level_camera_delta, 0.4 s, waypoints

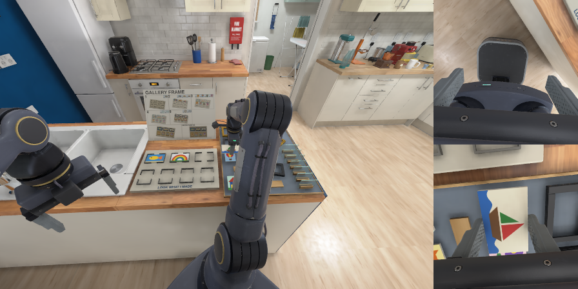R 74 561 591, -3 100 5, -3 -5 100, 57. L -308 364 180, 0 100 0, 64 0 77, 110. Base. Head -50 42. Camera 645, 0 67 74, 100 0 0

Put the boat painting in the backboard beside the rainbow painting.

R392509496503499502491 L500500500500500500500 B500500500 E500500
